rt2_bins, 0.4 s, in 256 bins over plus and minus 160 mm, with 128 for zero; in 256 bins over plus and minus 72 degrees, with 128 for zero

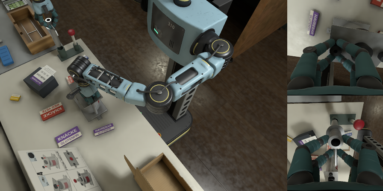R 474 -450 1115, 0 0 -100, -100 0 0, 21, tips 18 -18 129, 19 20 130, -19 10 130, -19 -10 131. L 504 -21 1011, 0 0 -100, 18 -98 0, 2, tips 19 10 131, 19 -8 132, -19 -6 132, -19 9 131. Base. Camera 611 480 1839, -32 -39 -86, -81 59 3

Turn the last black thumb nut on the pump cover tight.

0 128 128 128 128 128 128 240 128 128 128 128 128 128 128 128 128 128 128 128 128 127 127 128 128 46 255 128 123 126 128 135 125 128 134 125 128 124 125 128 128 128
